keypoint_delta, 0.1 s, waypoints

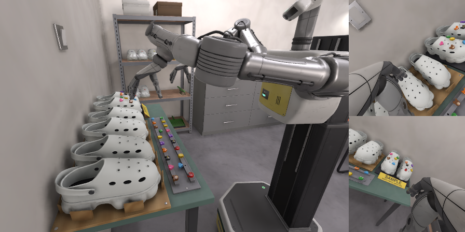R 42 245 1203, -3 100 -4, -100 -3 2, 104, tips 9 -10 133, 25 112 135, 7 113 135, -11 113 131. L -125 213 745, 0 100 0, 100 0 3, 104, tips 9 10 133, 25 -112 135, 7 -113 135, -11 -113 131. Camera 430, 0 39 92, 100 1 0

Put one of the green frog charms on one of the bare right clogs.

R483512488504499512503502504 L500500501
